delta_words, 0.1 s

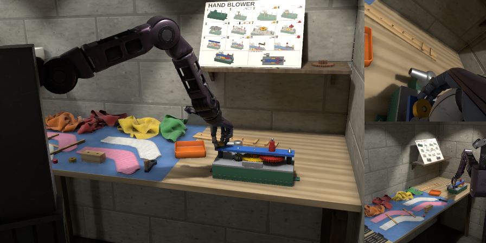R 118 467 1252, 0 100 0, 72 0 70, 26, tips 12 19 105, 20 56 105, 5 59 106, -8 34 55, -17 33 50. Base. Camera 579, -1 29 96, 100 4 0

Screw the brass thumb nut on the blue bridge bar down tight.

R near 1 cw 4 close 16t501512498i499495499m500494498r500500499l500500499 B500500500
